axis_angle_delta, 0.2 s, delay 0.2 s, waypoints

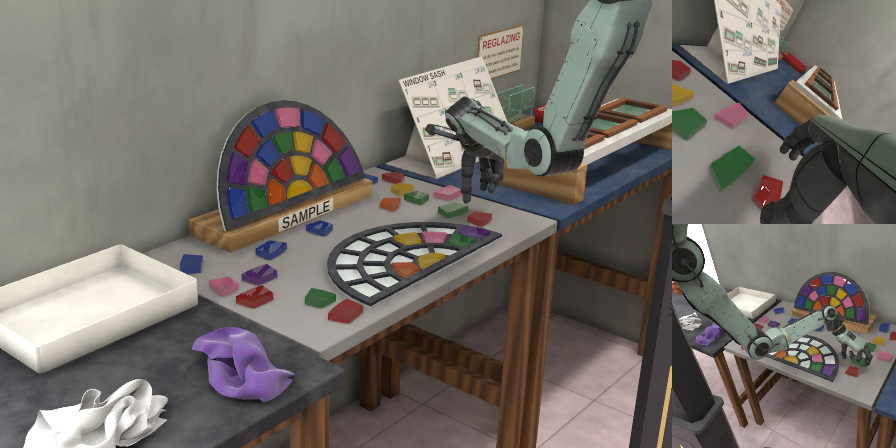R 493 -405 80, 0 0 -100, -13 -99 0, 81, tips 19 6 149, 31 106 150, 8 106 150, -13 49 80. Base. Camera -359 1708 927, 48 -79 -39, -86 -52 1

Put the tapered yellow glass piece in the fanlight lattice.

position: 0.1 0.0 0.0; rotation: -0.33 0.44 0.83 0.1; gripper: 8.2; thumb: 0.0 0.0 0.0; index: 0.0 0.0 0.0; middle: 0.0 0.0 0.0; ring: 0.0 0.0 0.0
base: 2.4 0.0 0.0
